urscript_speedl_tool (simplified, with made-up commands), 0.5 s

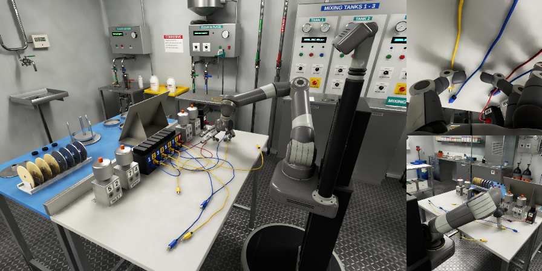R 103 658 1322, -13 97 23, -99 -10 -12, 27, tips 0 -28 158, 30 124 157, 0 22 160, -30 124 157. Base. Camera 668, -1 42 91, 100 2 0

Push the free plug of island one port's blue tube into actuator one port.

speedl(in_tool([-0.008, 0.009, -0.024, 0.00, 0.00, -0.01]), a=5)
rq_move(213)
set_thumb([0.000, 0.007, -0.001])
set_index([0.000, 0.000, 0.000])
set_middle([0.000, 0.000, 0.000])
set_ring([0.000, 0.000, 0.000])
set_base([0.000, 0.000, 0.000])
